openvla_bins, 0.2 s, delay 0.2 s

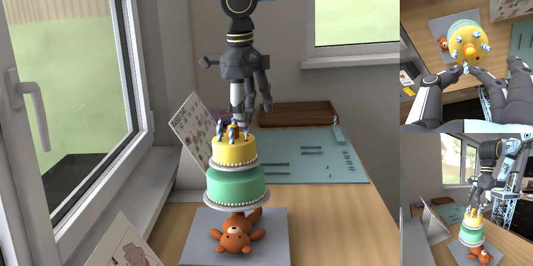R 110 -37 1020, 10 92 37, 40 -38 83, 7, tips 0 -17 176, 30 96 176, 0 13 178, -30 95 176. Camera 1398, -9 -95 -31

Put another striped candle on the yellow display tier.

128 133 130 128 128 128 0 128 128 128 128 128 128 128 128 128 128 128 128
